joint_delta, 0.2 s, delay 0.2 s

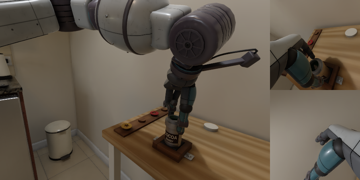R joints 82 31 2 136 20 -88 120, 708 -295 1298, 82 55 13, 56 -82 -11, 119, tips 21 -14 152, 30 130 154, 6 130 155. L joints 150 13 -104 108 83 -102 134, 671 -77 961, 2 2 -100, -73 -69 -3, 43, tips 22 -14 154, 22 -102 155, 9 -54 93. Torso joints 290. Base. Camera 312 -223 1139, 73 64 -24, 66 -75 3

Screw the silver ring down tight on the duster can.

R500500500500501500500500 L502453485424608432658501t500500500i500499500m500500500 B500500500
